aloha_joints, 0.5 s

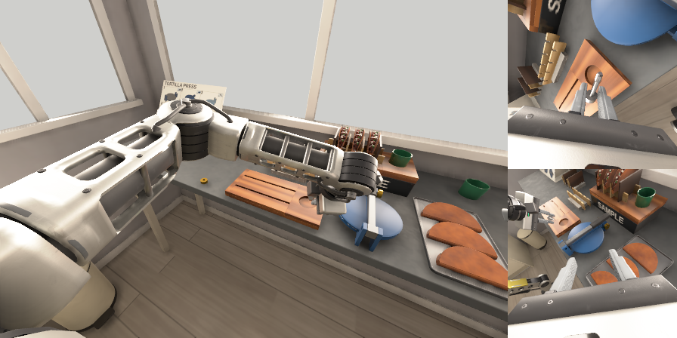R joints 72 70 -62 89 -60 62 -48, 528 -296 196, 42 67 -61, 85 -53 0, 60. L joints 94 11 -103 91 -122 88 15, 533 37 89, 55 24 -80, -75 -28 -60, 20. Torso joints 406. Base. Head 24 34. Camera 121 36 437, 75 34 -56, 41 -91 0
[1.639, 0.193, -1.792, 1.588, -2.131, 1.532, 0.254, 0.18, 1.255, 1.229, -1.082, 1.551, -1.042, 1.086, -0.836, 0.55, 0.406, 0.000, 0.000, 0.000, 0.424, 0.598]

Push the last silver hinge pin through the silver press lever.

[1.595, -0.146, -1.867, 1.225, -1.961, 1.682, -0.126, 0.00, 1.255, 1.229, -1.082, 1.551, -1.041, 1.086, -0.837, 0.55, 0.406, 0.000, 0.000, 0.000, 0.423, 0.598]
